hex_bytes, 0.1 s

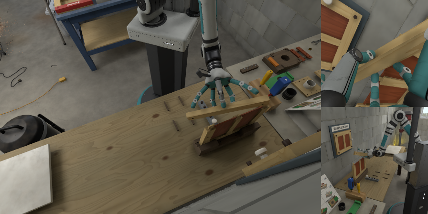R 205 575 333, 9 22 -97, 34 91 24, 57, tips 0 -11 147, 110 -36 130, 27 41 147, -28 40 147, -111 -36 130. Base. Camera 906, -6 86 50, 100 7 0

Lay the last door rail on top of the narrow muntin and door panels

6FB8397DF81070566FBD7800800800800800800800800800800800800800800800800800800
